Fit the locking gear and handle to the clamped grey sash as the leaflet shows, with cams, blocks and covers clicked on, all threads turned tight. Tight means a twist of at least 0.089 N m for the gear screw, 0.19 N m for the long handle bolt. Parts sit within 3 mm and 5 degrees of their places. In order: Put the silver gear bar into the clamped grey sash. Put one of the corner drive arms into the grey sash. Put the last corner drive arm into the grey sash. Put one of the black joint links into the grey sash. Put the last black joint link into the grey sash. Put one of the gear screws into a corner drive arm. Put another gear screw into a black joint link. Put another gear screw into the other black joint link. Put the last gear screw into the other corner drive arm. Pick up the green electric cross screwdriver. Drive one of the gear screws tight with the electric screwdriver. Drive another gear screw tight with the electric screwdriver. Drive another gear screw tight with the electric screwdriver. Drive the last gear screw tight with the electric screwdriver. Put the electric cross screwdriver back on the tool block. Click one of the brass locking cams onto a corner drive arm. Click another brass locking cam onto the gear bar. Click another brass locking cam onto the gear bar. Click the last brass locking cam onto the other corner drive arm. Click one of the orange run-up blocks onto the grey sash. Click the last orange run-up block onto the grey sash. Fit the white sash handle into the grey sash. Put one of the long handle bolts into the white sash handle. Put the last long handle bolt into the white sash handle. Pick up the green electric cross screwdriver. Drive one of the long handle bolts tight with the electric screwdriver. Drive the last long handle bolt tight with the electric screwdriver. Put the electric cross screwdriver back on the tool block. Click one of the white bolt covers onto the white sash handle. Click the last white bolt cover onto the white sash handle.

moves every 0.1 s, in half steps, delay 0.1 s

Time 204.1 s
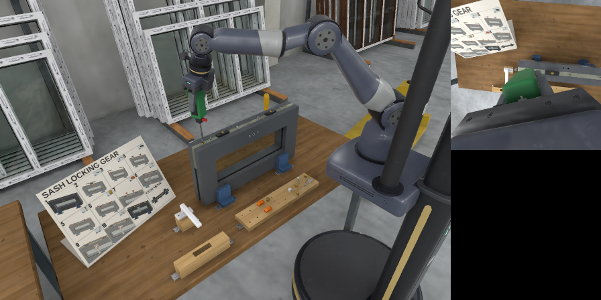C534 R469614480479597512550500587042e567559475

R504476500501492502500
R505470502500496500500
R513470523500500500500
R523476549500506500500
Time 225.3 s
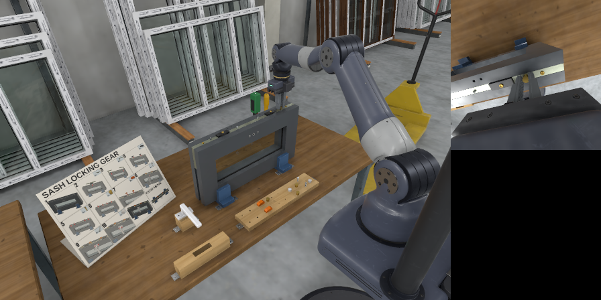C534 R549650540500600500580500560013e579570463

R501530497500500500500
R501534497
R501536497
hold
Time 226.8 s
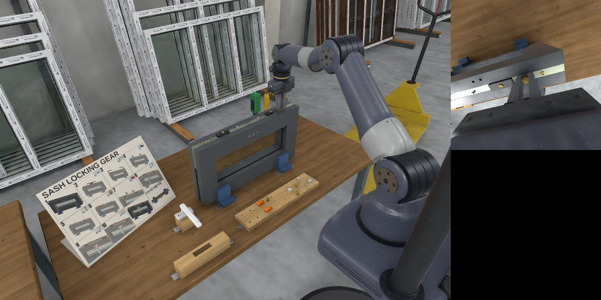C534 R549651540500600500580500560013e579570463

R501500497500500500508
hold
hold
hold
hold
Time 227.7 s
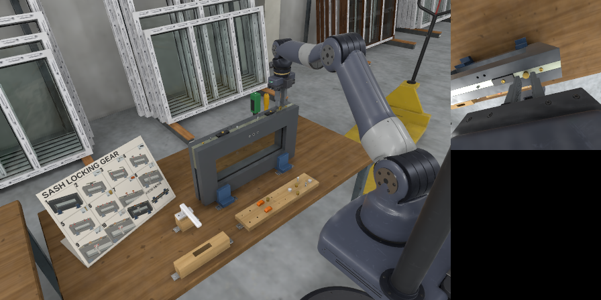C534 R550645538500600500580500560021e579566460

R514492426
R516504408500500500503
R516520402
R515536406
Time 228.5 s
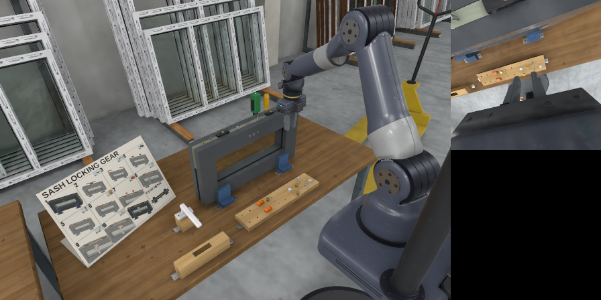C534 R555659503500600501580500560024e583548442

R511586446
R513588450
R514586454
R516586453
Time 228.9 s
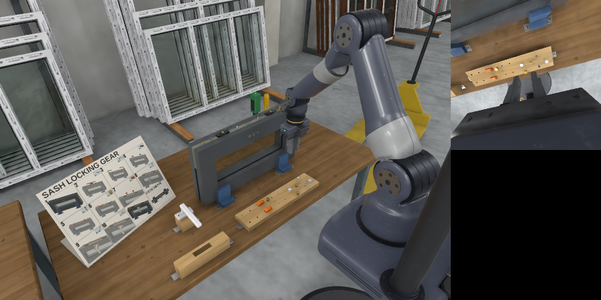C534 R558679492500600500580500560024e580552446

R517586455
R517588455
R517590461
R514586469
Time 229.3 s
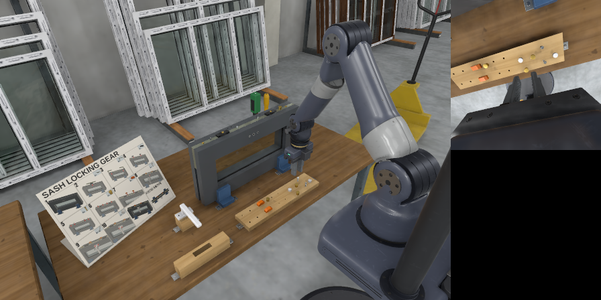C534 R561699482500600500580500560024e575561454

R510570481
R505550492
R501526497
hold
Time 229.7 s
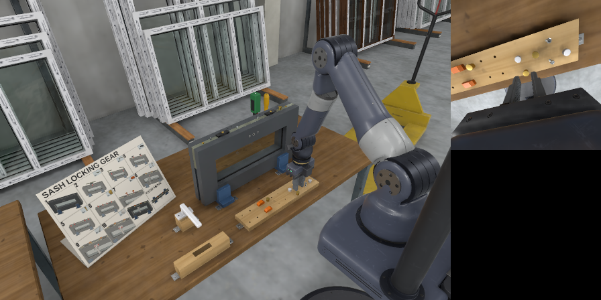C534 R562711480500600500580500560024e572570460

hold
R502498499
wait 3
R501500502
hold
hold
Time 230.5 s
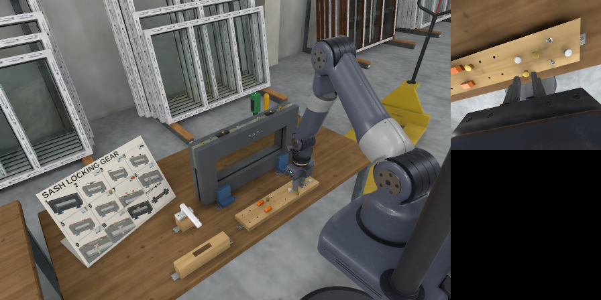C534 R562711480500600500580500560024e572570460

hold
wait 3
R501508497
R503518497
R503520497
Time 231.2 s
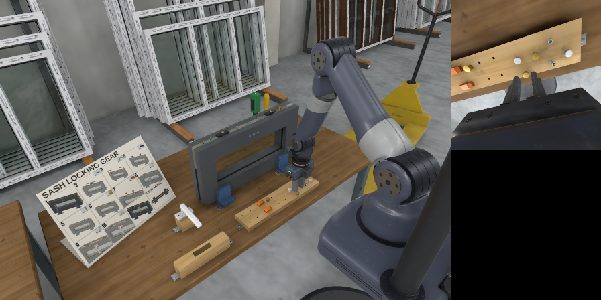C534 R562713480500600500580500560024e572572462

R501520497
R500516500
R500512500
R502506499
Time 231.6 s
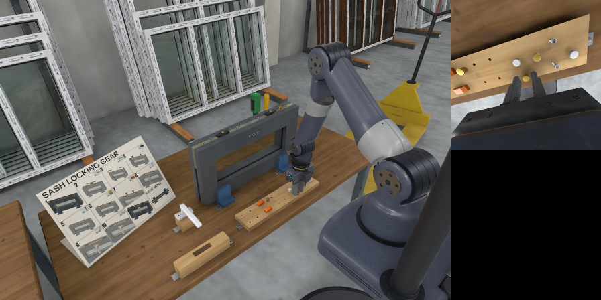C534 R562717480500600500580500560024e571575463

hold
R502500499
R502500499500502500476
hold
R501500497500500500500
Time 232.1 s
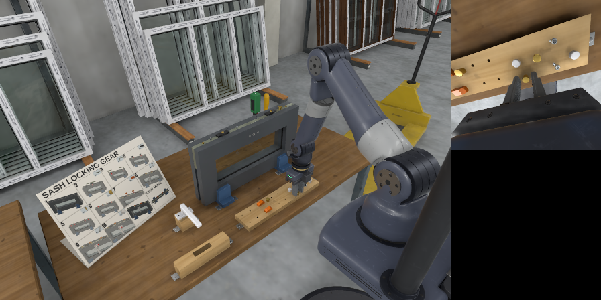C534 R562718480500600500580500560018e571575464

hold
hold
hold
R500472500
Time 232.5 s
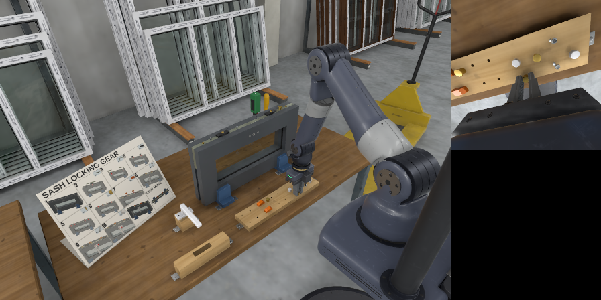C534 R562718480500600500580500560013e571575464

R498440501
R494416507
R488406513
R482400520
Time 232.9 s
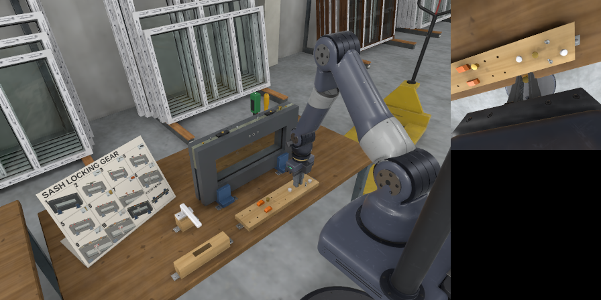C534 R561701482500600501580500560013e574562455

R477402524
R473404525
R471404526
R471406526
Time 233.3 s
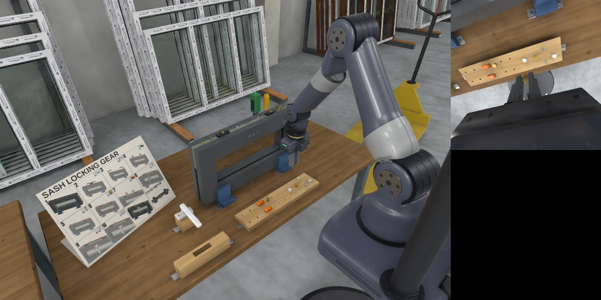C534 R555679487500600500580500560013e578551443

R470406527
R467408530
R464412533
R458420542
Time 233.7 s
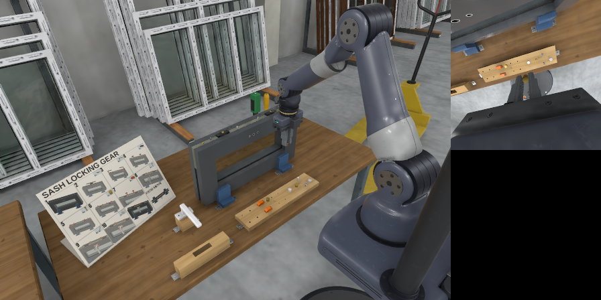C534 R547659494500600500580500560013e580546437

R453428550
R446442561
R443456569
R441472574
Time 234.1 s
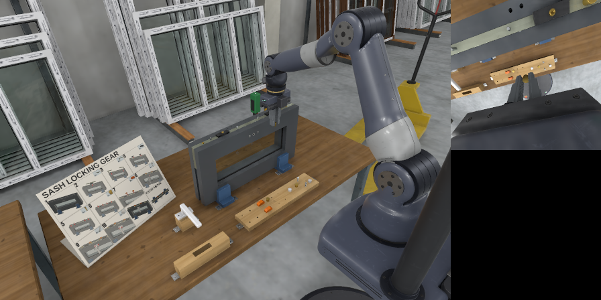C534 R535646507500600500580500560013e576551441

R441488576
R454502563
R470508544
R486504520
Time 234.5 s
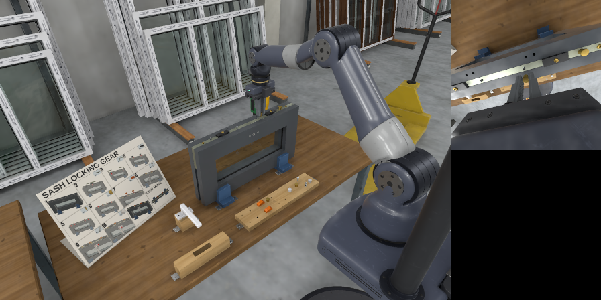C534 R525646521501600500580500560013e568562452

hold
hold
R502498499
hold
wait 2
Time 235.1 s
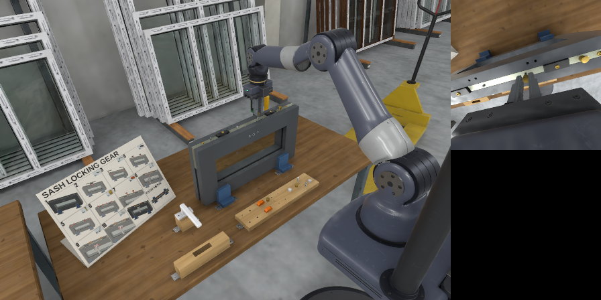C534 R524646522500600500580500560013e568563452

hold
R502502499
R502506499
R501508497
R501506497
R501504497
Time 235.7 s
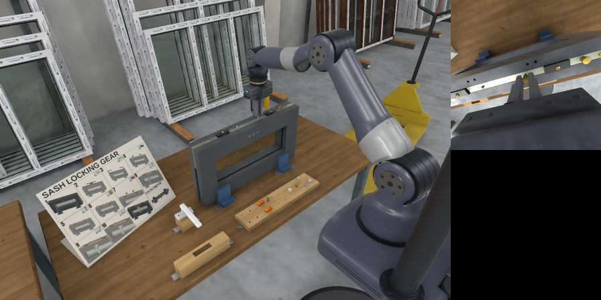C534 R524647522500600500580500560013e568563452

R502506499
hold
hold
hold
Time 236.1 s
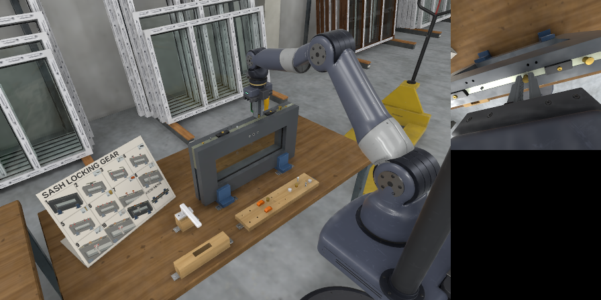C534 R524648522500600500580500560013e568564453

R502502499
R502508499
R502514499
R504516499
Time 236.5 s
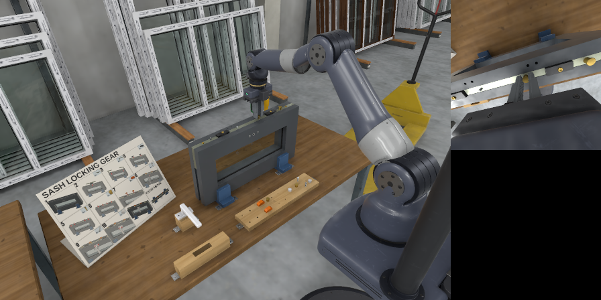C534 R524650522500600500580500560013e568564453

R502518499
R502524499
R502530499
R502534499
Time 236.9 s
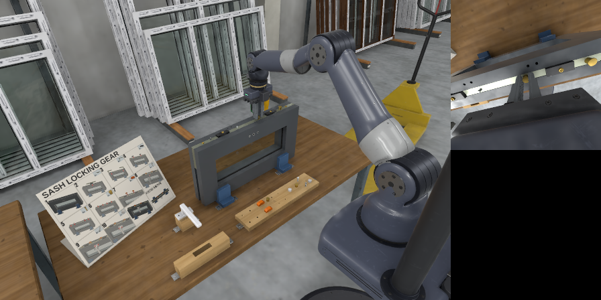C534 R524650521500600501580500560013e568564453

hold
hold
hold
R504518499
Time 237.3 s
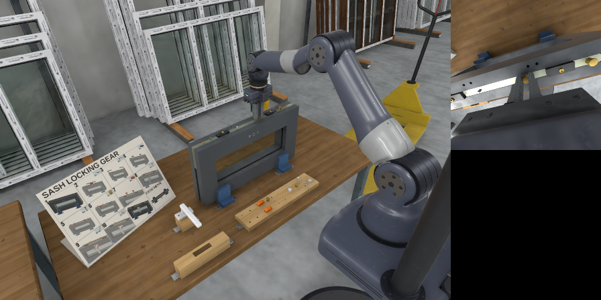C534 R524651522500600501580500560013e567564453

R504506499
R504500499
R504494499
hold
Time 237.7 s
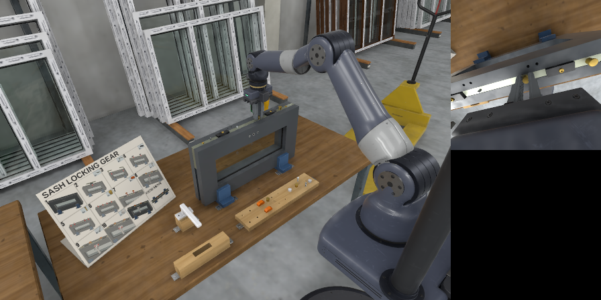C534 R524651522500600500580500560013e568564453

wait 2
R502496499
R502498499500500500510
R502498499500500500508
hold
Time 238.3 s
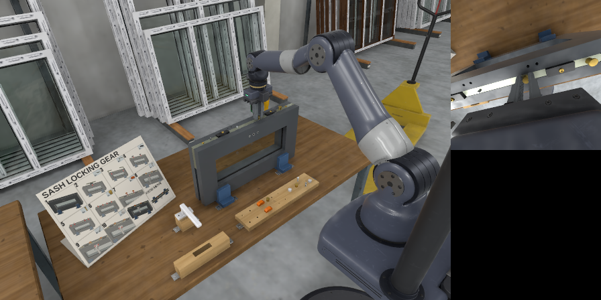C534 R524650522500600500580500560021e568564453

hold
hold
hold
R503478497
R506458493
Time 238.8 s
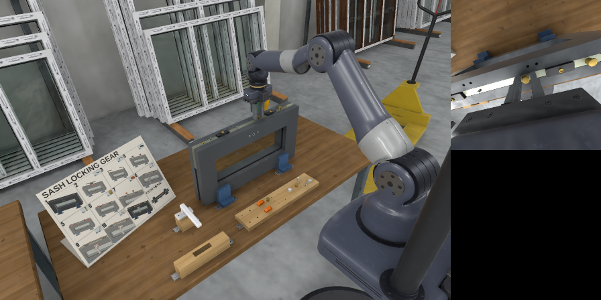C534 R525649521500600500580500560021e568564453

R522464479
R541480461
R559496443
R570512432500500500503
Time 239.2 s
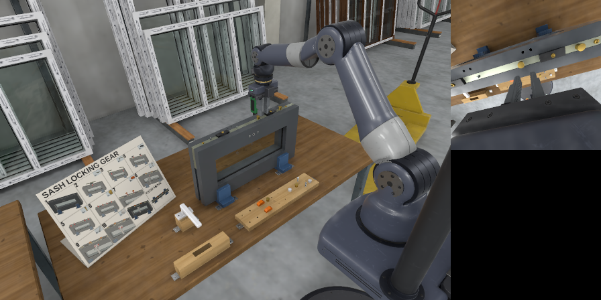C534 R532644514500600500580500560021e574554445

R573532433
R570550443
R560568455
R553582465
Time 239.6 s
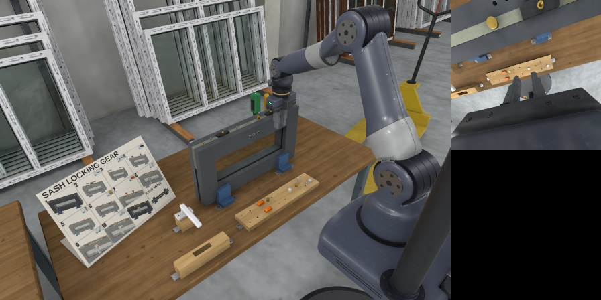C534 R547655501500600501580500560024e580548439

R544590475
R537596479
R532598483
R531598486
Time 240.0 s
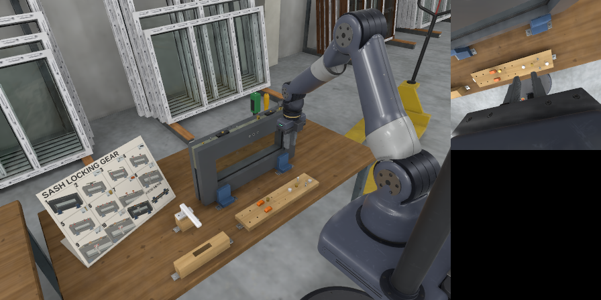C534 R555676497500600500580500560024e580553446

R529598487
R528600483
R523598482
R522592485
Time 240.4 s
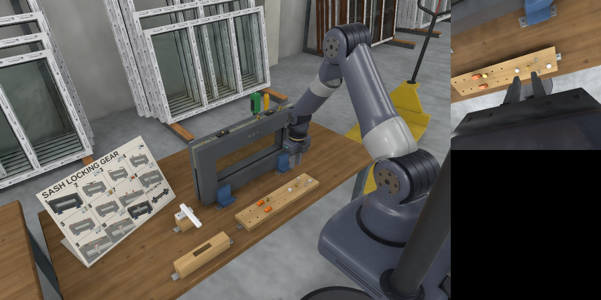C534 R561698493500600500580500560024e577564457

R515576490
R508556493
R503528497
hold
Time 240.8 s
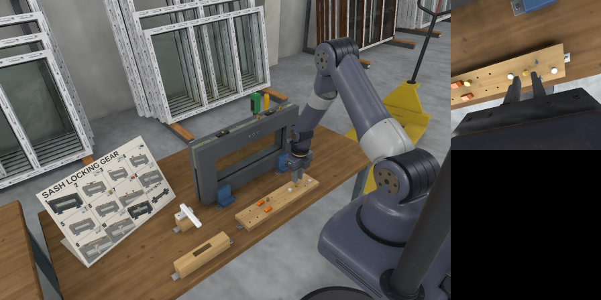C534 R563711492500600500580500560024e575573464

hold
hold
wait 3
R499508498
R499518498
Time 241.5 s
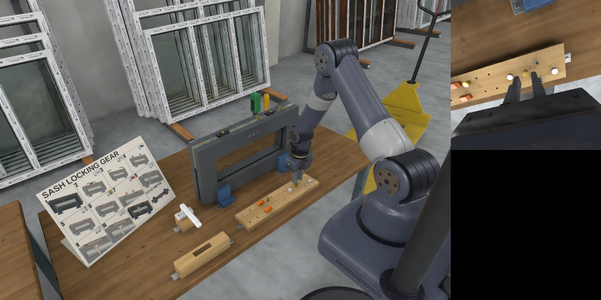C534 R563711492500600500580500560024e575573464

R500522500
R502520499
R502514499
R502510499
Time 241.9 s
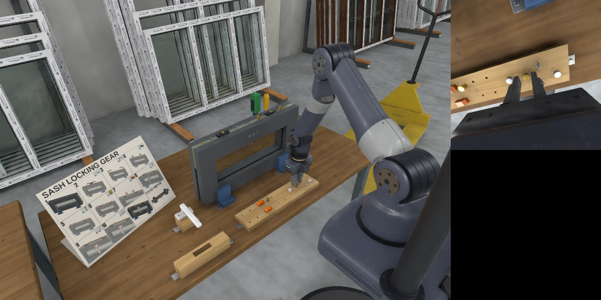C534 R563716492500600500580500560024e574577466

R502506499
R500504500
hold
hold
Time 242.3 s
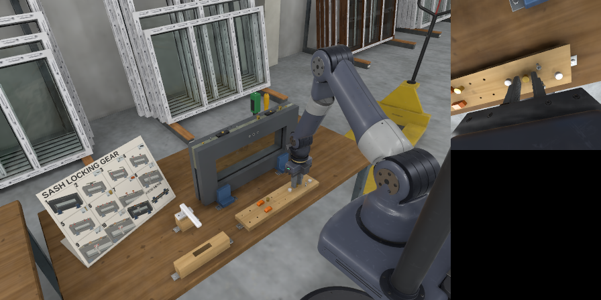C534 R563718492500600500580500560024e574578467

R501498497500500500476
hold
hold
hold
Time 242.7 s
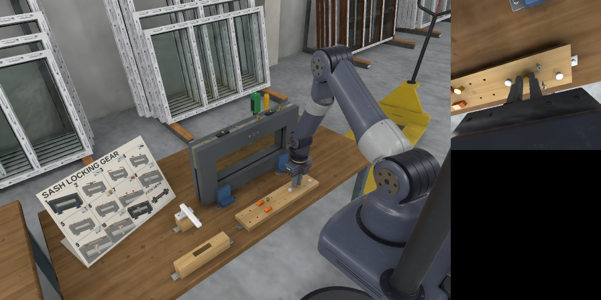C534 R563718492500600500580500560014e574578467

hold
hold
R500474500
R494446500
R477426502
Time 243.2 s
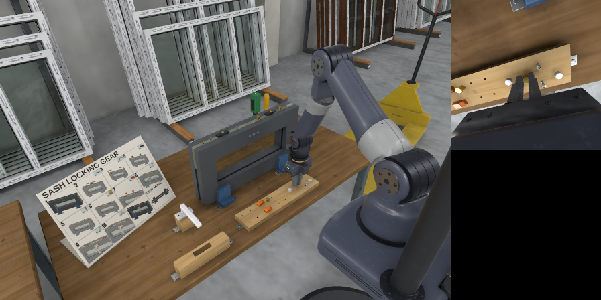C534 R563714492500600501580500560013e575573464

R463414504
R456404502
R457400499
R459402499
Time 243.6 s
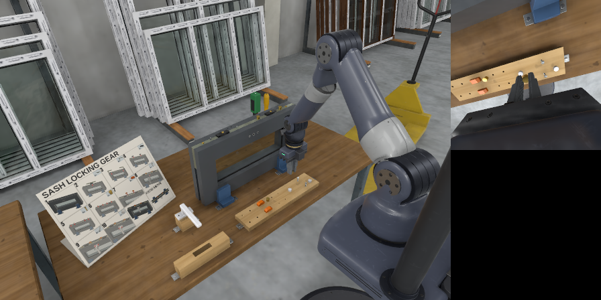C534 R554694493500600501580499560013e574560452

R461402498
R461402498
R458402497
R452404499
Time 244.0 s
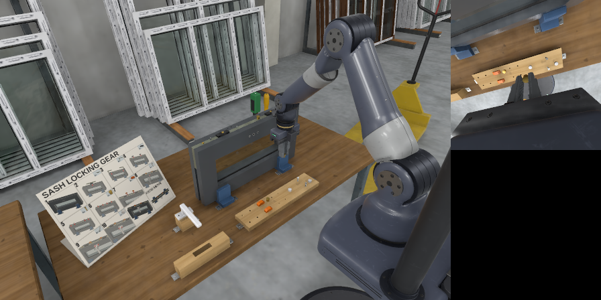C534 R545672493500600501580499560013e576550441

R448406503
R441414508
R430422514
R418438521
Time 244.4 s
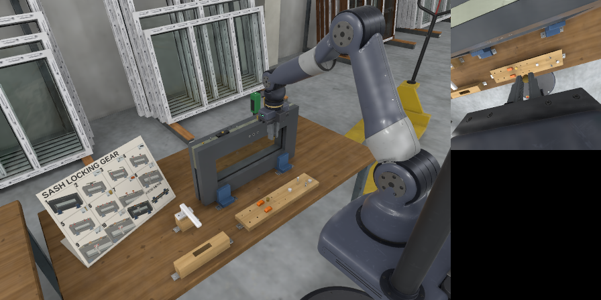C534 R532652494500600500580500560013e574548435

R410456528
R405476537
R410492539
R427504533
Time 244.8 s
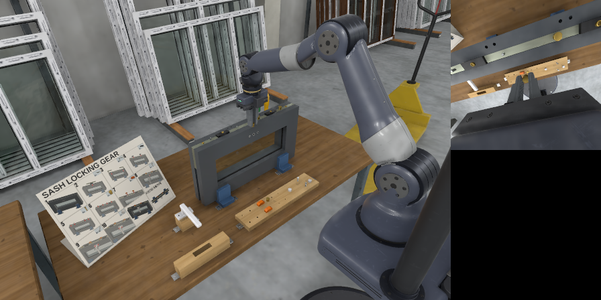C534 R512644500501600500580499560013e563557441

R447510525
R475506512
R494502502
hold
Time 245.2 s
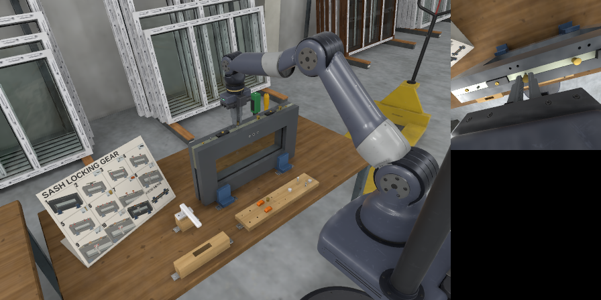C534 R502646505500600500580500560013e558563444

hold
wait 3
R502500499
R502504499
R502504499
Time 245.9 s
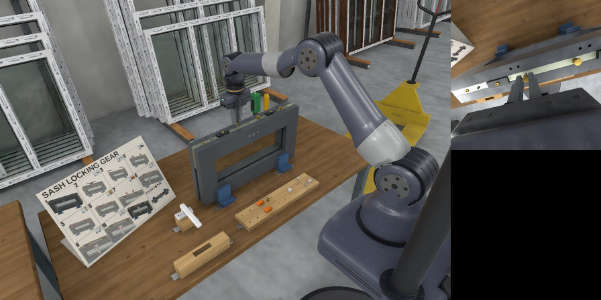C534 R502646505500600500580500560013e558563445

R504504499
R504506499
R502506499
R502504499
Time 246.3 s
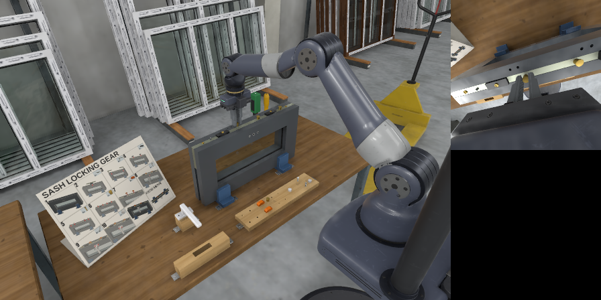C534 R502648505500600500580500560013e558564445

hold
hold
hold
R502502499
R502508499
